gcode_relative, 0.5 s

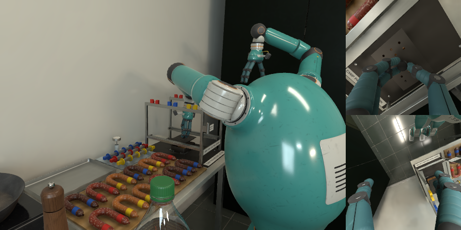R 329 -278 403, 0 0 -100, 0 100 0, 126, tips 0 -75 146, 12 74 147, -12 74 147. L 546 -3 91, 4 15 -99, 94 -35 -2, 11, tips 0 14 145, 12 -14 146, -12 -12 146. Base. Camera -476 757 504, 81 -54 -23, -55 -83 1

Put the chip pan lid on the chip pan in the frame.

T2 G91 G1 X1.3 Y0.0 Z-28.9 A-0.1 B0.6 C-0.1 S0.0
